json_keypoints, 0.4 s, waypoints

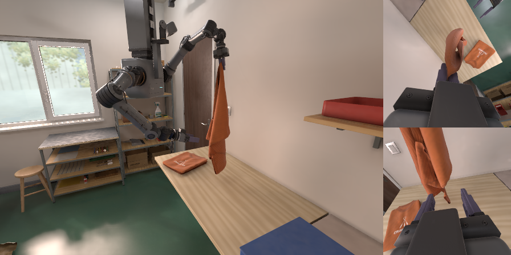R 444 -210 1198, 66 68 -31, 72 -70 0, 66. L 574 28 1624, 15 -9 -99, -98 10 -16, 7. Base. Camera 785 -1273 1587, -31 91 -27, 95 31 -2
{"right": {"points": [365.0, -292.1, 1235.1, 413.7, -180.2, 1198.4, 475.3, -240.0, 1198.4]}, "left": {"points": [556.6, 38.7, 1742.6, 561.1, 29.4, 1622.3, 587.5, 26.7, 1626.5]}, "base": [0.0, 0.0, 0.000]}

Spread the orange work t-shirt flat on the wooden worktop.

{"right": {"points": [364.9, -289.7, 1222.1, 413.2, -177.7, 1185.4, 475.0, -237.3, 1185.3]}, "left": {"points": [555.8, 38.4, 1740.9, 563.4, 25.8, 1621.4, 582.9, 29.1, 1623.9]}, "base": [0.0, 0.1, 0.000]}
